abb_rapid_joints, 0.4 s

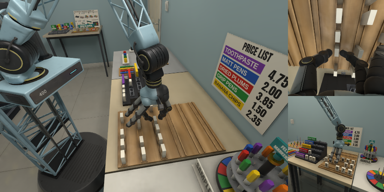R joints -30 39 -35 115 41 35 124, 663 30 65, 5 2 -100, -91 -41 -5, 22, tips 0 -24 176, 30 122 159, 0 22 178, -30 125 157. Torso joints 546. Base. Camera 748 -404 525, -23 76 -61, 96 27 -3
MoveAbsJ [-29.9,39.3,-34.6,114.9,40.5,35.2,123.9], vmax, fine, tool0;
g_MoveTo 22.2;
Set_thumb [0.0,-23.7,175.7];
Set_index [30.3,122.1,159.3];
Set_middle [0.0,21.8,178.4];
Set_ring [-30.3,124.9,156.6];
Set_torso [545.6];
Set_base [0.0,0.0,0.0];

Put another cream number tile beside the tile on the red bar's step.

MoveAbsJ [-29.4,39.8,-34.0,115.0,41.1,34.5,123.4], vmax, fine, tool0;
g_MoveTo 21.4;
Set_thumb [0.0,-23.6,175.7];
Set_index [30.3,126.0,155.4];
Set_middle [0.0,20.2,178.4];
Set_ring [-30.3,125.0,156.5];
Set_base [-0.2,0.0,0.0];
